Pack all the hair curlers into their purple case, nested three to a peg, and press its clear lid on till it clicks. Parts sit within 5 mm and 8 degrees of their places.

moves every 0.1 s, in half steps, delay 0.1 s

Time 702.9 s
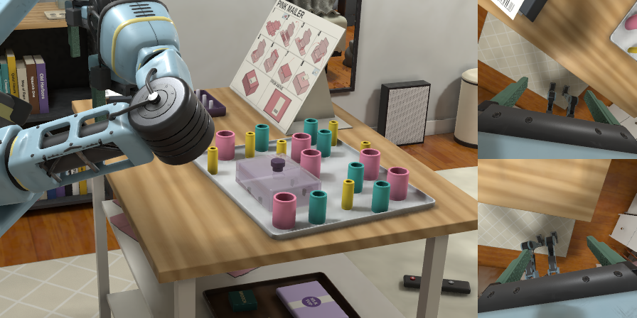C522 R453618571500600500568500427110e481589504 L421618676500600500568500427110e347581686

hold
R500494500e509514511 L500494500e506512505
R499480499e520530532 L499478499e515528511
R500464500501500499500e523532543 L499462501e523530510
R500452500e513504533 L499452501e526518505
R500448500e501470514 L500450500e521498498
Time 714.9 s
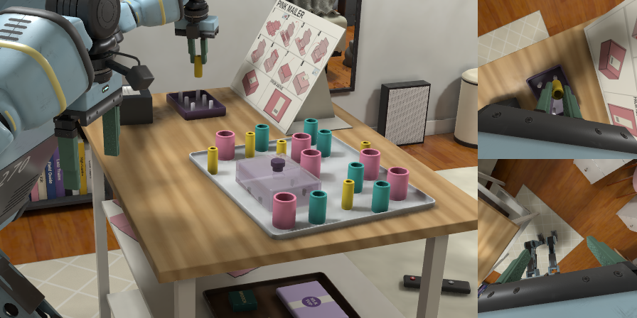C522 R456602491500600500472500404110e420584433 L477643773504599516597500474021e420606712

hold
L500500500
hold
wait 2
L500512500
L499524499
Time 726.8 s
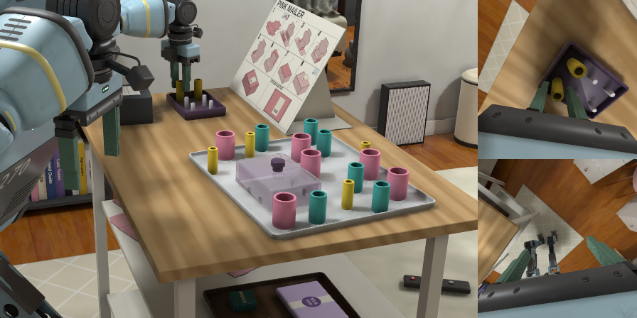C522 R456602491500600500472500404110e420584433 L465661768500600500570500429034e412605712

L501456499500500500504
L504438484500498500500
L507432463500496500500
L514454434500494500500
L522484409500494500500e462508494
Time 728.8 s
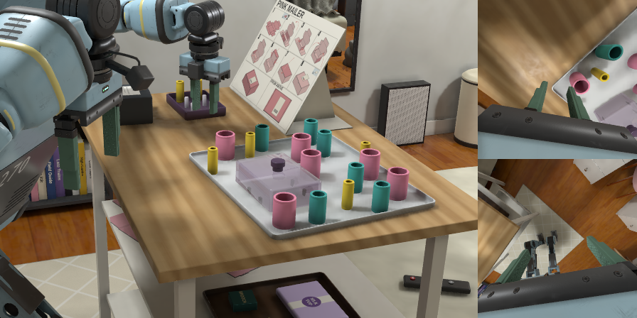C522 R456602491500600500472500404110e420584433 L486647676500600500584500445038e416600712

L526502396499492499500
L526504396499492499500
L523508404499494499500
L516522438
L506534476
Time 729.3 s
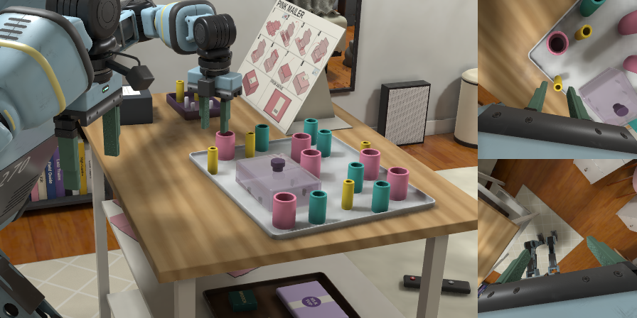C522 R456602490500600500472500404110e420584433 L492648648500600500587500450038e443600710

L500524497
hold
hold
hold
hold
hold
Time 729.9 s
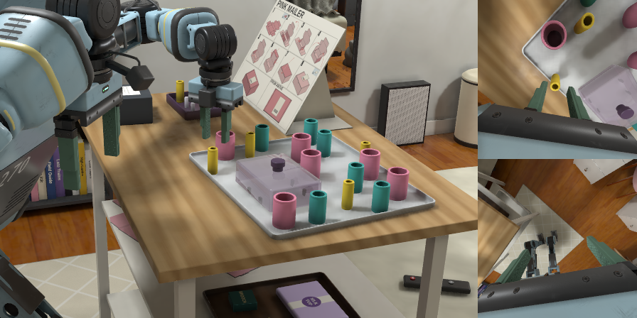C522 R456602490500600500472500404110e420584433 L492652647500600500587500450038e446600709

L496512496
L491522495
L493532496
L499538499500500500493
L500536500
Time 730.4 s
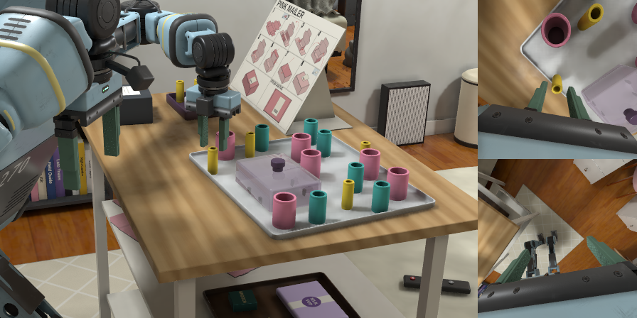C522 R456602490500600500472500404110e420584433 L491658646500600500587500450038e445601709

L500528500
L500514500
L500504500
hold
L500500500500500500488
hold
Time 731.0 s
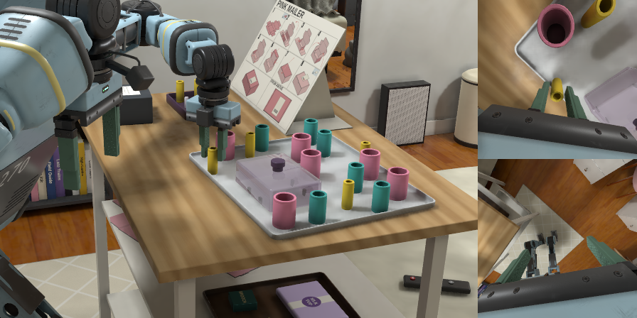C522 R456602491500600500472500404110e420584433 L491663646500600500587500450031e446601709

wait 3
L500500500500500500497
hold
hold
L500478503
L498452509
L497432527e473496508
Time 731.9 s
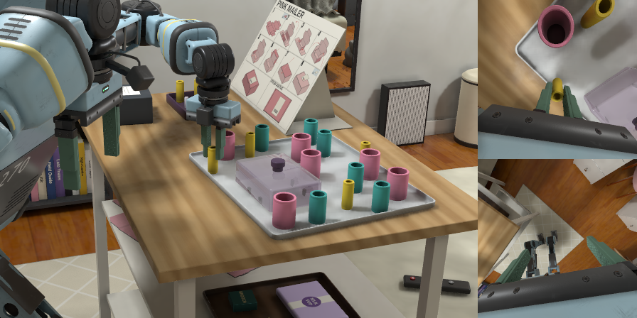C522 R456602491500600500472500404110e420584433 L491661647500600500587500450021e445601709

L495426550e457500512
L492438574
L490458591
L488478598
L490488602
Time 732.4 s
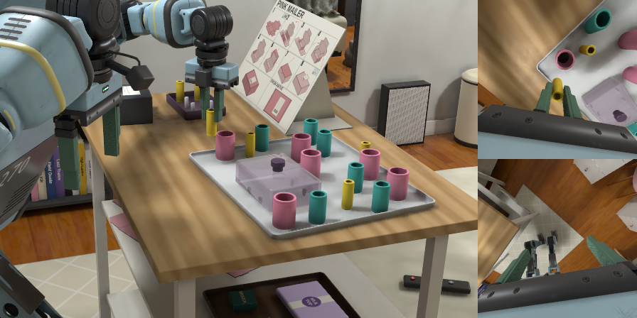C522 R456602491500600500472500404110e420584433 L489644662500600499587500450021e431600712

L490496605501500501500e436506501
L490498605
L490500605
L490500602
L490500602e473504497
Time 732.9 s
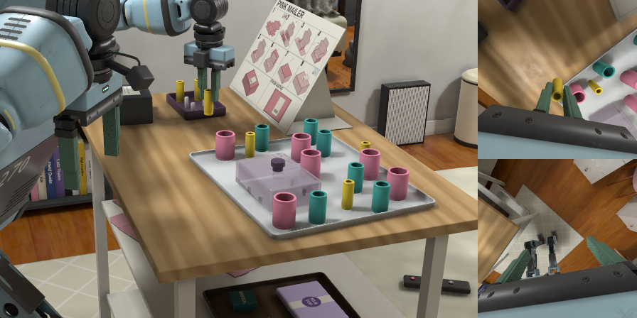C522 R456602491500600500472500404110e420584433 L487643691500600499587500450021e414600712

L490500602
L491500604
L490500602
L491500604e503502500
L491500604e514504502
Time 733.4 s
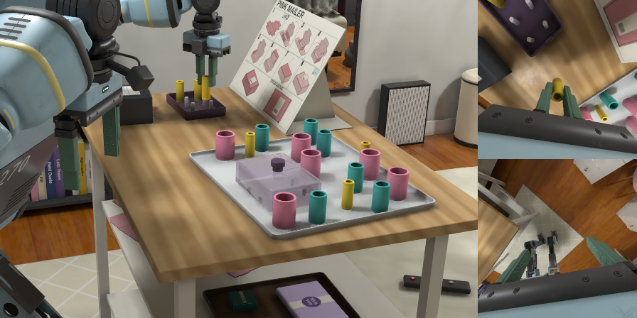C522 R456602490500600500472500404110e419583433 L485643720500600500587500450021e409599712

L491500604500500500500e521500503
L491500601e527496503
L493502599e535494503
L493502597e547494505
L496504575e541498503
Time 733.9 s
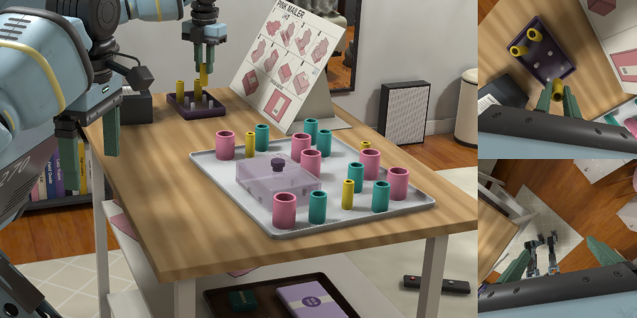C522 R456602490500600500472500404110e420584433 L482643748500600499587500450021e415599712

L498506552
L500504524
hold
L500500500
hold
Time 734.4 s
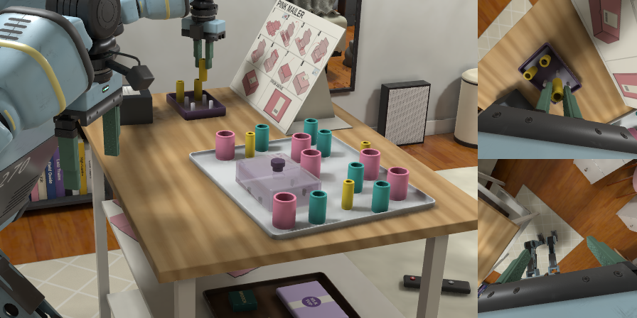C522 R456602491500600500472500404110e420584433 L481644761500600500587500450021e422599712

hold
hold
L504512501
L507526501
L507538501
L503542500
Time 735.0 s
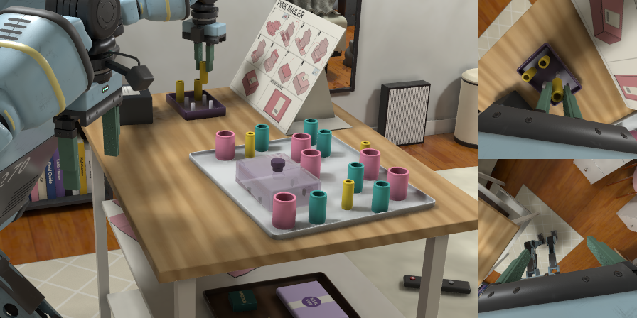C522 R456602490500600500472500404110e420584433 L482646761500600500587500450021e422599712

L500538500
L500532500
L500532500
L500532500
L500528500
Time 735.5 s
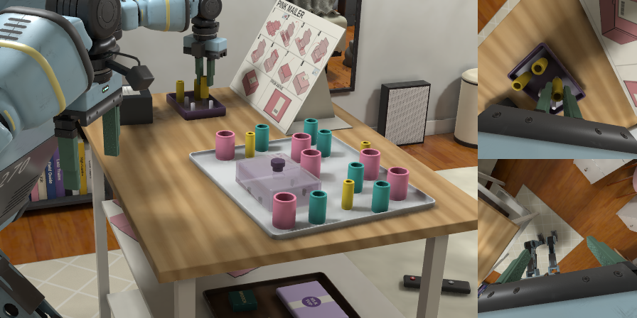C522 R456602491500600500472500404110e420584433 L482657761500600500587500450021e422601712

L500522500
L500512500
hold
hold
L500500500500500500513
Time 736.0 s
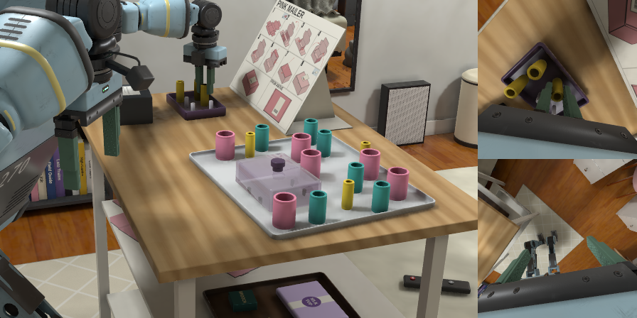C522 R456602491500600500472500404110e420584433 L482662761500600500587500450021e422601712

L500498500
hold
hold
L500496500
L500476500
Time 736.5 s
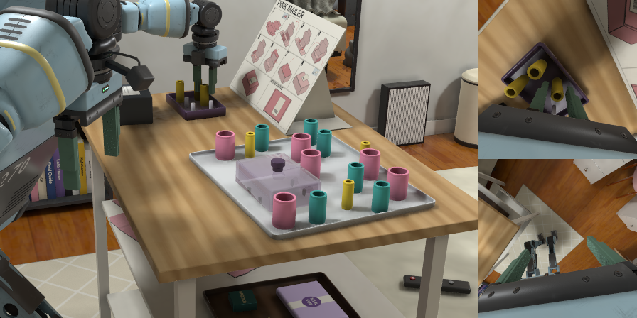C522 R456602491500600500472500404110e420584433 L482661761500600500587500450034e422601712

L501454499500500500504
L512436487e501496499
L527432471500502500500
L550456448501504499500
L568484432504506498500
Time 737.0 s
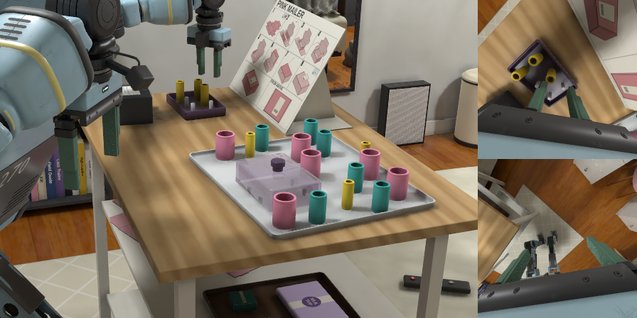C522 R456602491500600500472500404110e420584433 L486647756501600501586500449038e423600712

L578498422504506498500
L578500422503506497500
L576500423503506497500
L575500422501506499500
L576500421501506499500
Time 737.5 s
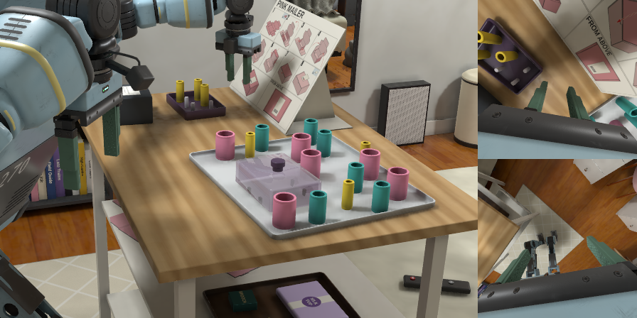C522 R456602491500600500472500404110e420584433 L507646735503600504583500445038e430599712

L578500422503506497500
L576500423503506497500
L575500422503506497500
L575500422503506497500
L578500422503506497500
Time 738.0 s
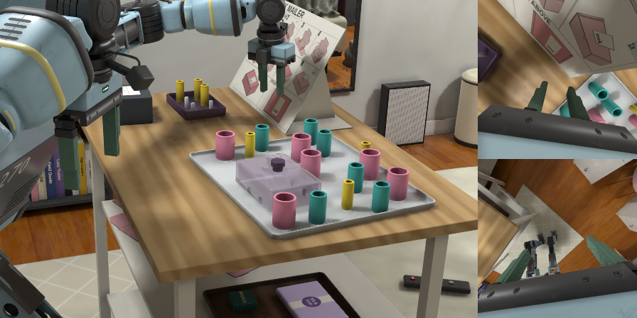C522 R456602491500600500472500404110e420584433 L528646713505600506580500440038e447600708

L576500423503506497500e574504470
L575500422503506497500e572498466
L575498422503504497500
L578498422503506497500
L576500421503506497500
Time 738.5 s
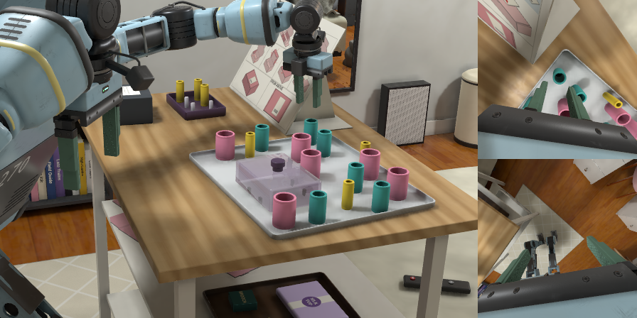C522 R456602491500600500472500404110e420584433 L549646691508599509577500436038e467601699

L576502421503506497500
L575502422504506498500
L575500422504506498500e569488422
L575500422503506497500
L569504428503506497500
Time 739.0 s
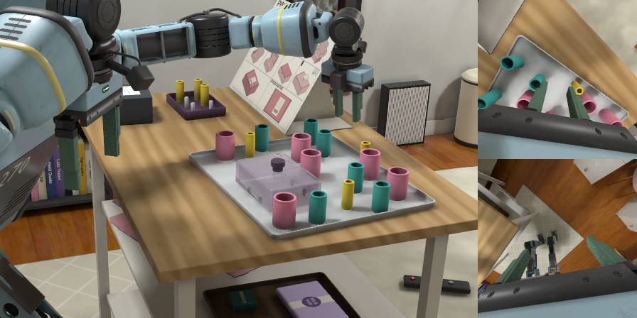C522 R456602491500600500472500404110e420584433 L570646669510599511573501431038e487601680

L546522453
L520532481
L506524497500500497500
hold
hold
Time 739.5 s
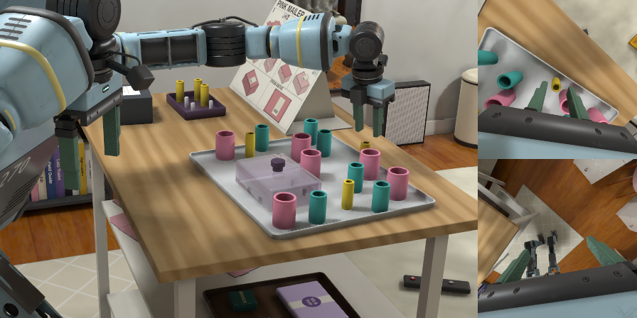C522 R456602491500600500472500404110e420584433 L578651660512599512571500430038e496602666

hold
hold
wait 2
L499524499
L497546497503500500493
L499550499
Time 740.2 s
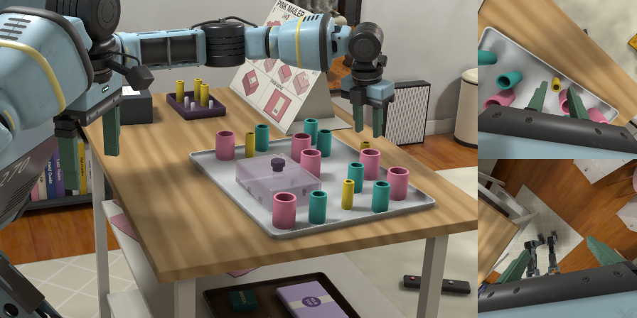C522 R455602490500600500472500404110e420584433 L578653660512599512571500430038e496603667

L500538500500500500500
L500522500
hold
hold
L500498500500500500488
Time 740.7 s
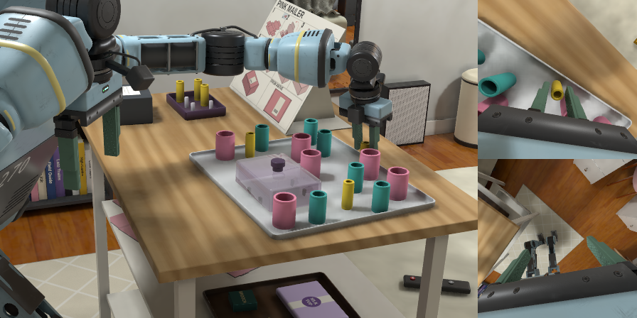C522 R456602491500600500472500404110e420584433 L578662660512598513571501430031e496607667

hold
L500500500
hold
L500500500500500500497
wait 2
L499478501
L493452507
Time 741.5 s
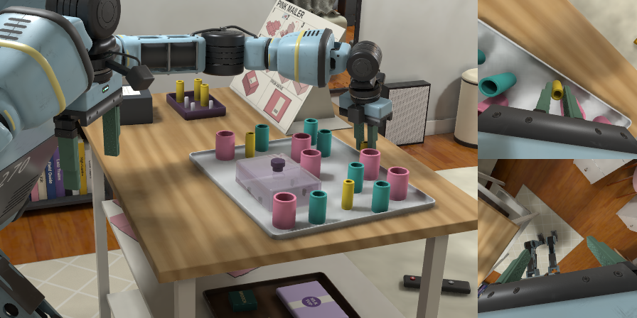C522 R456602491500600500472500404110e420584433 L578661660512598513571501430021e496607667

L478432521
L463426534
L447436552e455476567
L435456565e442482577
L428478572500500500500e432492579
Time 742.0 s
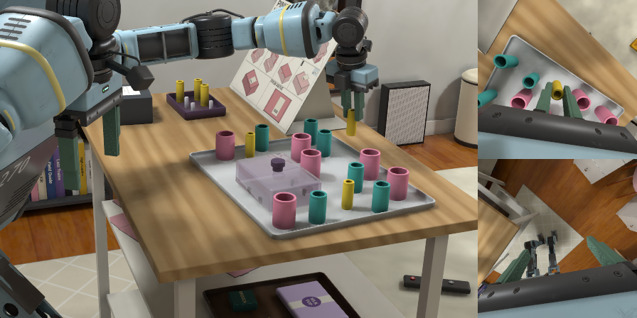C522 R456602490500600500472500404110e420584433 L568644669512598513571500430021e489601677

L426490571
L425496572
L425500572
L425500572
L426500571
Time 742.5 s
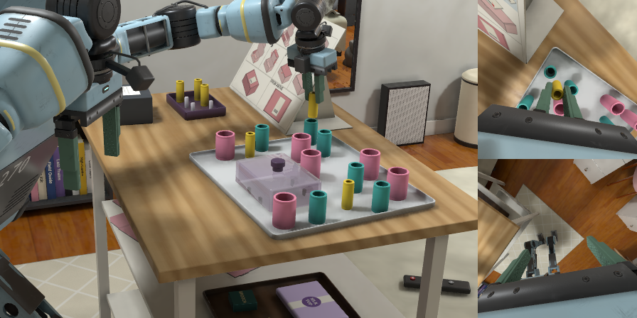C522 R456602491500600500472500404110e420584433 L548642689512598513571500430021e469601697

L427502574
L427500574
L424500574
L424500574e419500526
L424500574e424502520
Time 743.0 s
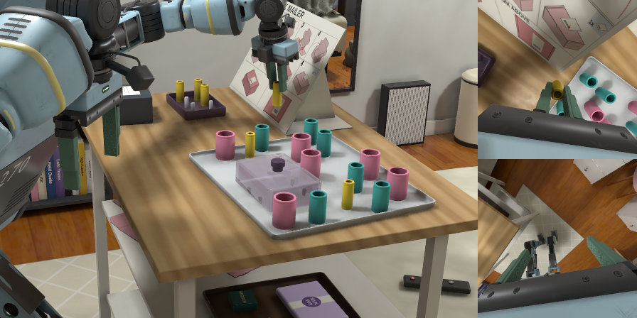C522 R456602491500600500472500404110e420584433 L527642710512598513571500430021e447600708

L425500572e427502514
L425500572e425502510
L425502572e434502507
L426500571e435502503
L425500572e442502501
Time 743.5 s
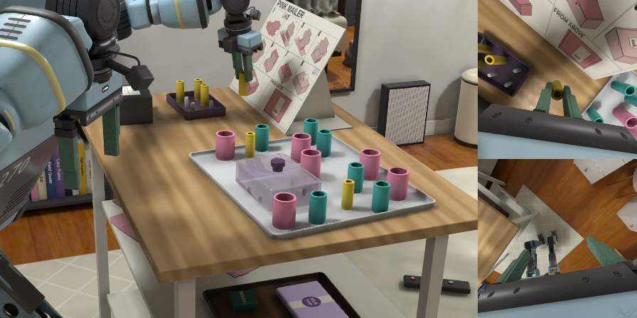C522 R456602491500600500472500404110e420584433 L507642730512598512571500430021e426601712

L425502572e445500498
L429504568e449502496
L443504553
L462506536
L482504519501500501500
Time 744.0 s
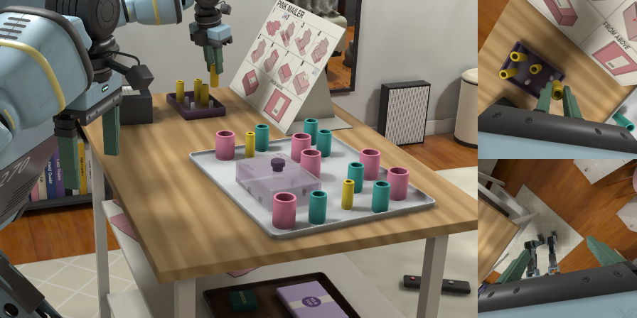C522 R455602491500600500472500404110e420584433 L489643747512598512571500430021e412601712

L495500506
L500500500
hold
hold
L500512500
L500526500
